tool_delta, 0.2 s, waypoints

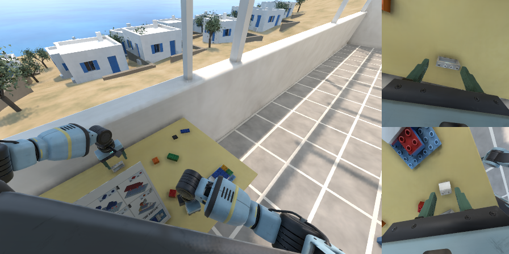R -5 664 214, 0 100 2, 35 2 -93, 45. L -389 653 420, 0 100 0, -72 0 -70, 78. Base. Head 10 44. Camera 717, 0 69 72, 100 0 0

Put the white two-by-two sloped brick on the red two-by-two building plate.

R500500523499500502500 L500499500500500500500 B500500500
